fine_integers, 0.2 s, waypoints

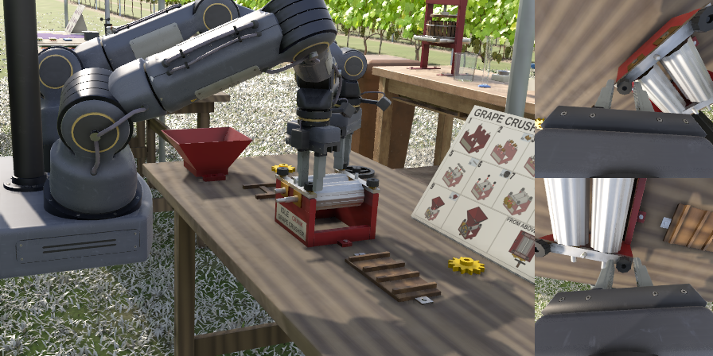R 508 -69 135, 0 -1 -100, 29 -96 1, 33. L 656 69 134, 0 0 -100, -74 -67 0, 33. Base. Camera -107 -1262 519, 38 88 -27, 92 -39 4
50754,-6896,13461,30974,4622,-38,3285,65584,6876,13381,-28725,12671,24,3319,0,0,0

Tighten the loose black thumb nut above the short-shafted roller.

50810,-6844,13485,29010,12010,-73,3285,65584,6870,13394,-30941,5346,49,3319,0,6,4
